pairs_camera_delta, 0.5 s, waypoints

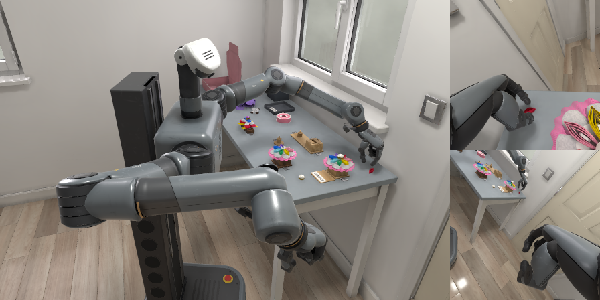R 157 243 690, 1 87 49, 79 -31 53, 8, tips 17 29 108, 25 63 109, 6 44 75, -13 40 67. L 597 45 1322, 1 87 49, -85 -25 46, 8, tips 17 -30 123, 25 -63 125, 6 -44 75, -13 -40 66. Base. Camera 757, -1 -87 -49

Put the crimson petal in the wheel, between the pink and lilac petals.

R: position x=+0 y=-1 z=+1 rotation rx=+0.0 ry=-0.8 rz=-0.4 grip=+1 thumb thumb_x=+0 thumb_y=+0 thumb_z=+0 index index_x=+0 index_y=+0 index_z=+0 middle middle_x=+0 middle_y=+0 middle_z=+0 ring ring_x=+0 ring_y=+0 ring_z=-1 | L: position x=+33 y=+14 z=+22 rotation rx=+0.2 ry=+0.2 rz=-0.5 grip=+1 thumb thumb_x=+0 thumb_y=+0 thumb_z=+0 index index_x=+0 index_y=+0 index_z=+0 middle middle_x=+0 middle_y=+0 middle_z=-1 ring ring_x=+0 ring_y=+0 ring_z=+0 | base forward=+0 left=+0 turn_left=+0.0
